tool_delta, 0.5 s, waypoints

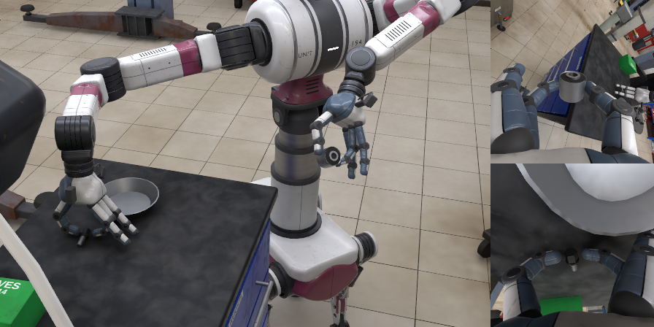R -343 823 1006, 1 98 -21, 98 -5 -19, 29, tips 0 -25 128, 23 100 132, 0 22 130, -23 99 132. L 183 672 1095, -35 54 -76, -84 -55 0, 34, tips 0 27 144, 23 -78 145, 0 -25 146, -23 -78 145. Camera 824, 0 54 84, 100 0 0

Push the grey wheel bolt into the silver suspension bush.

R500500500500500500491t500505501i500502497m500495501r500503497 L500501500500500500486t500475490i500500500m500537482r500500500
